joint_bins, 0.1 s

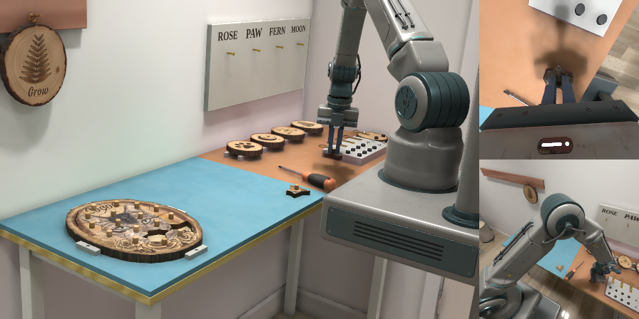R joints 36 45 -14 104 18 33 6, 412 -366 843, 0 0 -100, -92 -39 0, 9. Torso joints 544. Base. Camera -277 1208 1331, 51 -80 -30, -83 -55 6

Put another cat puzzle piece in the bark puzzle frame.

126 123 130 134 125 126 123 0 128 128 128 128
